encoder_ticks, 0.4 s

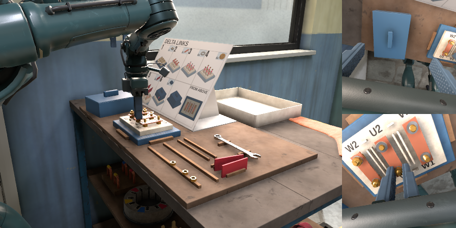R joints 100 -2 -111 77 -75 72 92, 449 72 75, 0 -1 -100, -29 -96 0, 13. L joints 108 52 -89 83 -81 106 -147, 498 321 266, 0 0 -100, 0 -100 0, 110. Torso joints 388. Base. Camera 79 -711 355, 50 81 -31, 85 -53 0
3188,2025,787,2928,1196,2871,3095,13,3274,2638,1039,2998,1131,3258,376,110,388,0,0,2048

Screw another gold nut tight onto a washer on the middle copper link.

3188,2024,787,2926,1197,2872,3094,28,3274,2638,1039,2998,1131,3258,376,110,388,0,0,2048
